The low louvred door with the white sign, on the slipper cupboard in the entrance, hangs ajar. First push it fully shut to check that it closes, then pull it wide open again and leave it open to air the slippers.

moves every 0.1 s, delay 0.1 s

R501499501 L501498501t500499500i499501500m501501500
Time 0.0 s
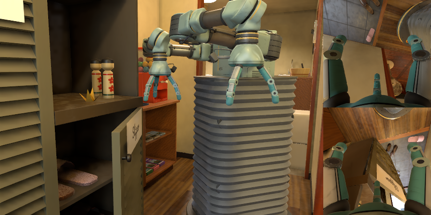C508 R495529528500600500529500404142t500418647i571541647m429541647e485473598 L556521436500600500471500596142t500582647i571459647m429459647e517463494

R501499502 L499498500500498501500t500491500i492505500m508505500
R502498503 L497497498500496501500t500488500i490506500m510506500
R503498505 L492497496501492503500t500489500i490505500m510505500
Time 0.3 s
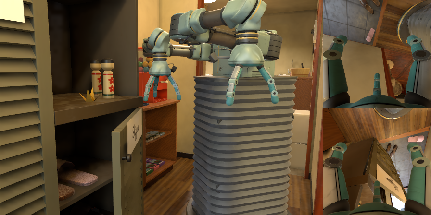C508 R495529528500600500529500404142t500418647i571541647m429541647e485473598 L556521436500600500471500596141t500579647i568461647m432461647e517463494

R503497506 L489497494502488504500t500492500i491505500m510505500
R504497506 L484498492502484505500t500494500i490505500m510505500
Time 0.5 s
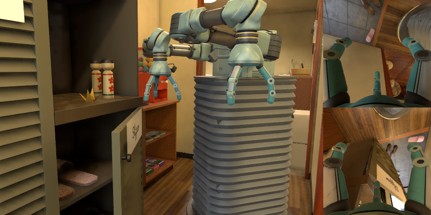C508 R495529529500600500529500404142t500418647i571541647m429541647e484473598 L555521435499600500468499595124t500570647i561465647m439465647e518462494

R504497507 L481499491502481506500t500495500i491506500m509506500
R505498507 L478502491502479507500t500495500i491506500m509506500
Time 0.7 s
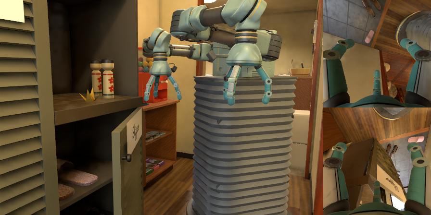C508 R495529529500600500529500404142t500418647i571541647m429541647e484473599 L552520434496600502460497592112t500566647i555468647m445468647e518460493

R504498507 L476503491501478509500t500493500i490506500m510506500
R504498507 L475505492501478509500t500492500i490505500m510506500
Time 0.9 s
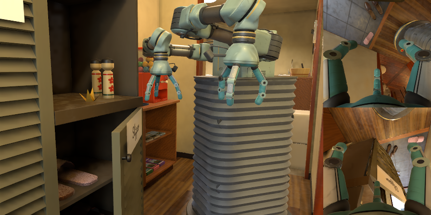C508 R496529530500600500529500404142t500418647i571541647m429541647e484473600 L549521432493600502450494586102t500563647i550472647m451472647e519458492

R504497507 L475506493501478510500t500491500i490505500m510506500
R504497507 L475507493501478510500t500492500i490506500m510506500
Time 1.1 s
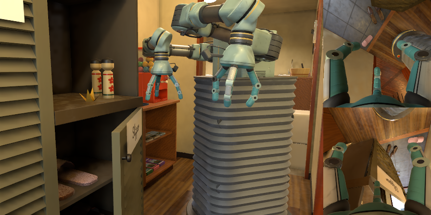C508 R497529531500600500529500404142t500418647i571541647m429541647e484473600 L545522431487599502440491579089t500557647i543475647m457475647e520456491

R504497507 L475508494500478511500t500492500i490506500m511506500
R504498507 L475508495500478511500t500492500i489506500m511506500
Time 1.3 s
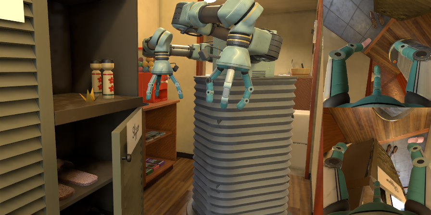C508 R497528532500600500529500404142t500418647i571541647m429541647e484473601 L540523429482598500431487571076t500552647i538478647m463479647e520455491

R504498506 L474509495500478511500t500489500i489506500m511506500
R504498506 L473510495500479512500t500488500i490506500m507504500
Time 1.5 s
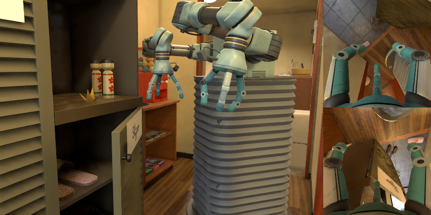C508 R498528533500600500529500404142t500418647i571541647m429541647e483473602 L536525428476597498424483562063t500547647i531482647m469482647e520454491

R504498506 L473511495499479512500t500487500i495503500m505503500
R504497506 L473512496499479513500t500487500i496502500m504502500
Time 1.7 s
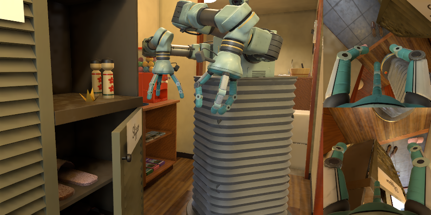C508 R498528534500600500529500404142t500418647i571541647m429541647e483473602 L531526427471595495418478553049t500539647i525485647m475486647e520453492

R504497507 L473512497499479514500t500496499i495503498m506503498
R504497507 L473513497499480514500t500489496i484509493m516509493
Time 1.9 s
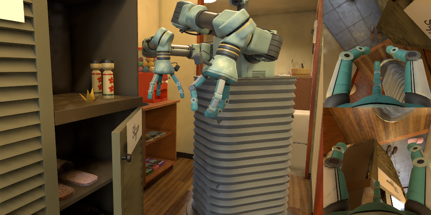C508 R499528535500600500529500404142t500418647i571541647m429541647e483473603 L527529426465593491414472543040t500531647i523487647m477487647e520454493

R504498507 L472513497499480515500t500496499i497502499m503502499
R504498506 L472514497499481515500t500489497i491505496m509505496
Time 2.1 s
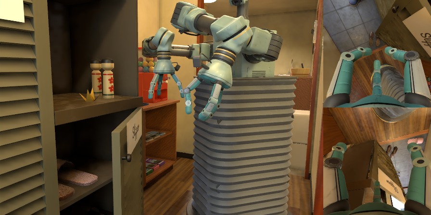C508 R499528536500600500529500404142t500418647i571541647m429541647e483473604 L522531425459590486412465533028t500527646i517490645m483490645e519454494

R504498506 L471515497499481516500t500501502i508495503m492495503
R504498506 L471515497499482516500i508496503
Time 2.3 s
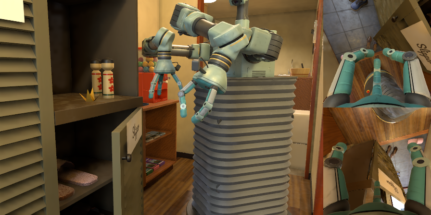C508 R500528537500600500529500404142t500418647i571541647m429541647e483473604 L517533424454586481412458523020t500522645i514492644m486492644e519455495

R504497507 L471516498499482517500
R504497507 L471516498499483517500
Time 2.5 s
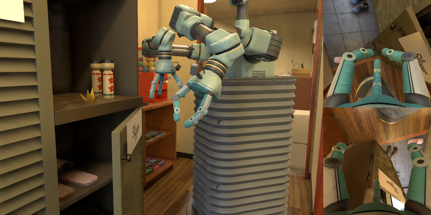C508 R500527537500600500529500404142t500418647i571541647m429541647e483473605 L512536423448582475414450514027t500523646i518490645m482490645e518456496

R504497507 L471517498500483518500e494520507
R504498507 L472517498500484518500
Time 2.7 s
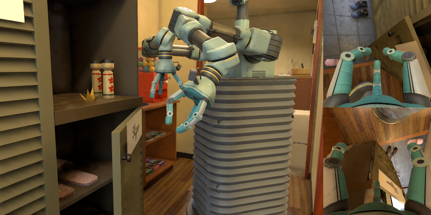C508 R501527538500600500529500404142t500418647i571541647m429541647e483473606 L507539423444577469418442506032t500524647i521488646m480488646e517458497

R504498507 L471517499501485519500
R505497508 L472517499501485519500
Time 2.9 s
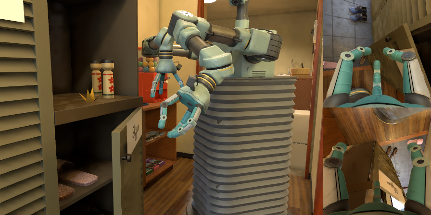C508 R501527539500600500529500404142t500418647i571541647m429541647e482473606 L502541422439571464424435499033t500525647i521488647m479488646e516462498

R505497508 L472518499502486520500
R505497508 L473518499502487520500
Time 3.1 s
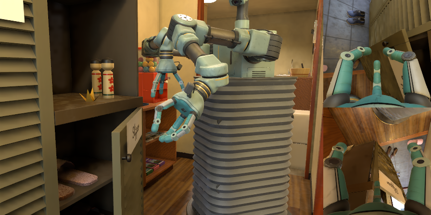C508 R502527540500600500529500404142t500418647i571541647m429541647e482473607 L497544421435564459432427493033t500525647i521488647m479488646e516465499

R505497508 L474518500503488520500e497529501
R506497509 L477516500503489519500e496533507
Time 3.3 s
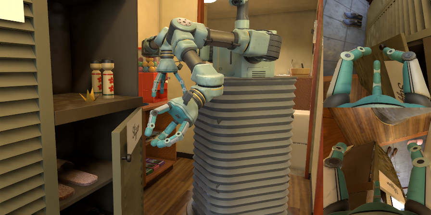C508 R503526541500600500529500404142t500418647i571541647m429541647e482473608 L492547421432558455441420487033t500525647i521488647m479488646e515468499

R505497509e499501505 L482514501503491517500e496536510
R505498509e499501506 L486512502502493513500e497533512
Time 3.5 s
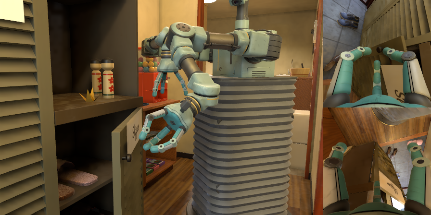C508 R503526543500600500529500404142t500418647i571541647m429541647e482473609 L488550420429551451451415482033t500525647i521488647m479488646e515473499

R506497509 L489510503502496508500e498529511
R506498508 L493507503501498504500e499521508
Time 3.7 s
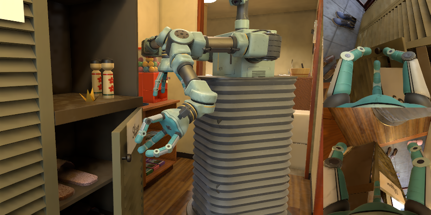C508 R504526544500600500529500404142t500418647i571541647m429541647e482473610 L485552420427546449460411478033t500525647i521488647m479488646e514478501

hold
R502498503
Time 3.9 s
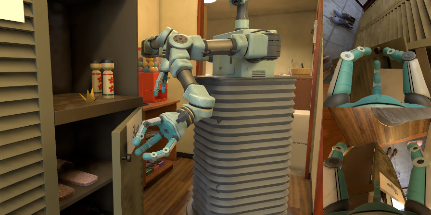C508 R505526545500600500529500404142t500418647i571541647m429541647e482473611 L484554421427544448463410477033t500525647i521488647m479488646e514482503

hold
L501499501
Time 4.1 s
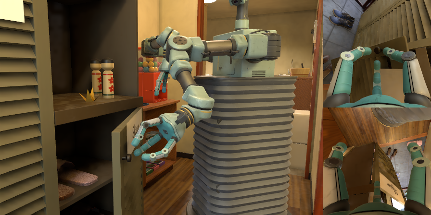C508 R505526546500600500529500404142t500418647i571541647m429541647e482473611 L483554421426544448463410477033t500525647i521488647m479488646e514483503

hold
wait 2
R501498501 L501497501
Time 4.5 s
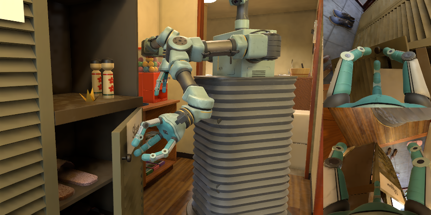C508 R505526546500600500529500404142t500418647i571541647m429541647e482473611 L483555421426544448463410477033t500525647i521488647m479488646e514483503

R502498502
L501496501
hold
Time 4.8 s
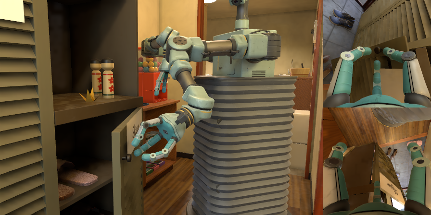C508 R505525546500600500529500404142t500418647i571541647m429541647e482473611 L483554421426544448463410477033t500525647i521488647m479488646e514483503

R501498501
hold
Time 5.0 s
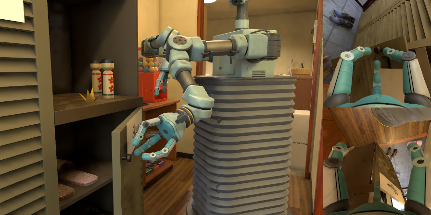C508 R505525546500600500529500404142t500418647i571541647m429541647e482473611 L483554421426544448463410477033t500525647i521488647m479488646e514482503

hold
L496502498
L491505495
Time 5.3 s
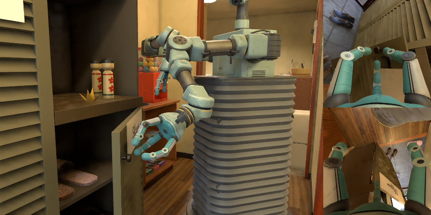C508 R505525546500600500529500404142t500418647i571541647m429541647e482472611 L483554421426544448463410477033t500525647i521488647m479488646e514482503

L485509490
L481511487500500501500
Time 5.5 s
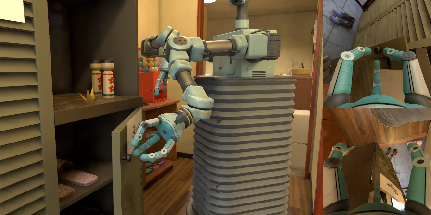C508 R505525546500600500529500404142t500418647i571541647m429541647e482472611 L482555420426544448463410477033t500525647i521488647m479488646e514483503

L478509489500501501500
L477505493500503501500
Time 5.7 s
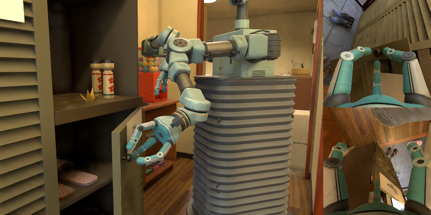C508 R505525546500600500529500404142t500418647i571541647m429541647e482472611 L479557418426543448463410477033t500525647i521488647m479488646e514485502

L471501498500507500500
L464499501500510500500
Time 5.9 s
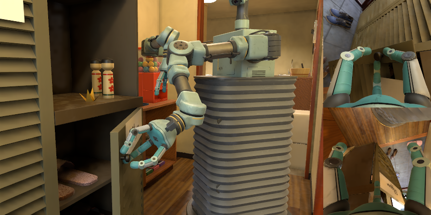C508 R505525546500600500529500404142t500418647i571541647m429541647e482472611 L475558417426543449464410477033t500524647i521488647m479488646e515487501

L457499504500512500500
L453498506500514500500
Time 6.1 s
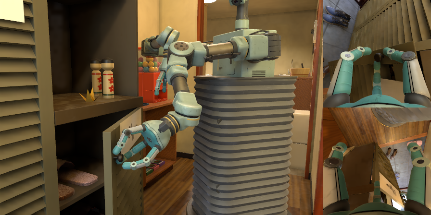C508 R505525546500600500529500404142t500418647i571541647m429541647e482472611 L470559416423543453462410479033t500524647i521488647m479488646e515488499

L454497508499514500500e505517490
L456497509499513500500e505520490
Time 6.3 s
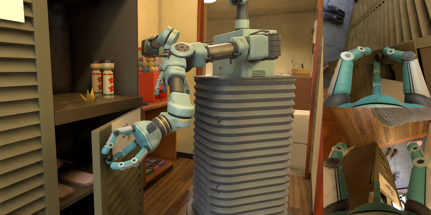C508 R505525546500600500529500404142t500418647i571541647m429541647e482472611 L462559417420543459461410482033t500524647i521488647m479488646e516490497

L459498512500512500500e506519492
L462498512500511500500
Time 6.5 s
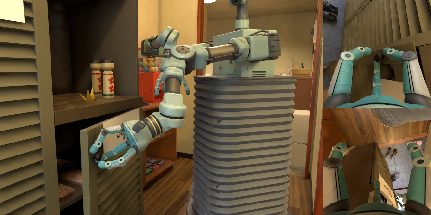C508 R505525546500600500529500404142t500418647i571541647m429541647e482472611 L454559419417543465459410485033t500524647i521488647m479488646e517492496

L466498512500510500500
L470498511500510500500
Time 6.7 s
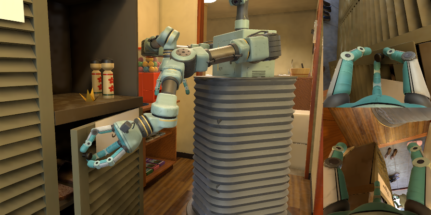C508 R505525546500600500529500404142t500418647i571541647m429541647e482472611 L448559420415543470458410488033t500524647i521488647m479488646e517495494

L473498511500509500500
L477498510500508501500
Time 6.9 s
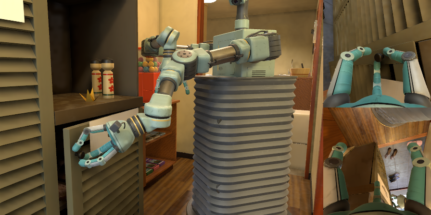C508 R505525546500600500529500404142t500418647i571541647m429541647e482472611 L442559422413543475458410490033t500524647i521488647m479488646e518496492

L480498509500506501500
L484498508500505500500
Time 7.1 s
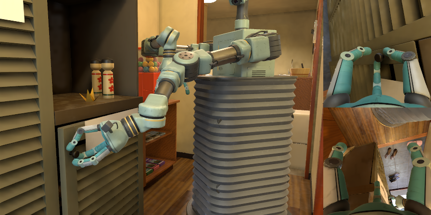C508 R505525546500600500529500404142t500418647i571541647m429541647e482472611 L438559424412543479457410492033t500524647i521488647m479488646e520498490

L487497507500504500500
L490497507
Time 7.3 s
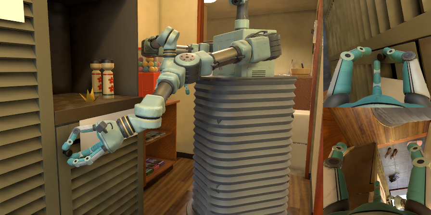C508 R505525546500600500529500404142t500418647i571541647m429541647e482472611 L435559425412543482457410493033t500525647i521488647m479488646e521499488

L494497505
L497498505
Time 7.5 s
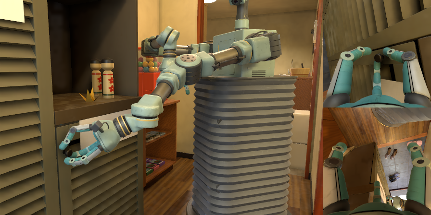C508 R505525546500600500529500404142t500418647i571541647m429541647e482472611 L433559426411543483457410494032t500524646i521488647m479488646e521500487

hold
Lt500503501
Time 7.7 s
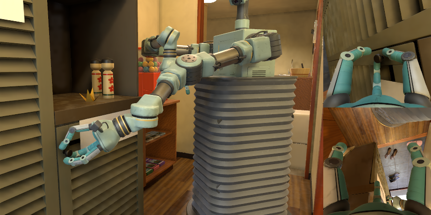C508 R506525546500600500529500404142t500418647i571541647m429541647e482472611 L432558426411543483457410494031t500523646i521488647m479487646e522500487

Lm499501501
L499499505
L501499504t500504502
L505498502
